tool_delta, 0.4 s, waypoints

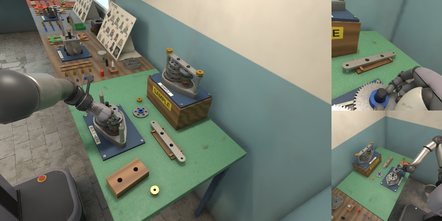R -153 527 523, 26 87 43, 85 1 -52, 12, tips 16 22 91, 15 56 92, 5 38 53, -9 36 47. Base. Camera 636, 7 67 74, 99 -10 0

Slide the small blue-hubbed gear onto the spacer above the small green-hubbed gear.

R500500500500500500498t500499500i500501500m500500500r500499501 B499500500
